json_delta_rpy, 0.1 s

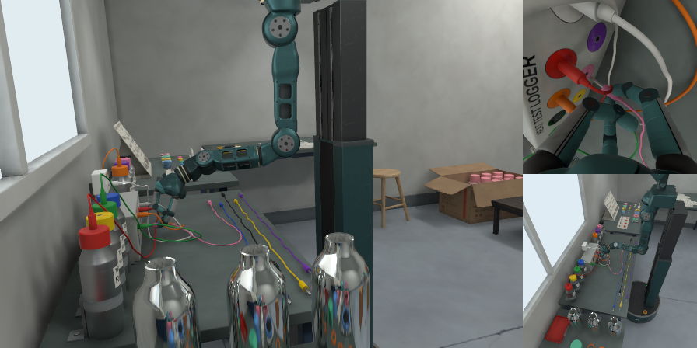R 492 -46 49, 46 14 -88, -89 11 -44, 22, tips 0 30 107, 10 6 151, -14 8 152. Base. Camera 497 1277 447, -25 -95 -20, -96 26 -5

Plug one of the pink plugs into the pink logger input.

{"arm": {"position": {"x": 2.8, "y": -0.3, "z": 0.1}, "grip": 0.04}}
